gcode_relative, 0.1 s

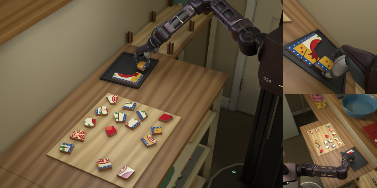R 217 -629 59, -1 0 -100, 38 -93 0, 23, tips 12 14 105, 13 63 106, 5 38 53, -8 36 47, -18 35 43. Base. Camera 1418 527 1138, -57 -55 -60, -70 72 1

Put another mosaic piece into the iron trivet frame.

G91 G1 X0.1 Y0.5 Z-3.4 A0.0 B0.0 C-0.3 S8.2
M100 (base) -0.3 -0.1 0.0
